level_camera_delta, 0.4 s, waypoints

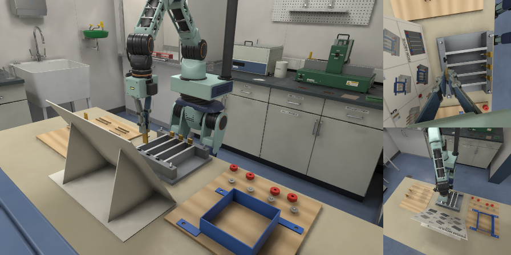R -154 367 832, 0 100 1, 54 -1 84, 7. Base. Camera 521, 1 40 92, 100 -3 0

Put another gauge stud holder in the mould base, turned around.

R512525483499515500493 B500500500
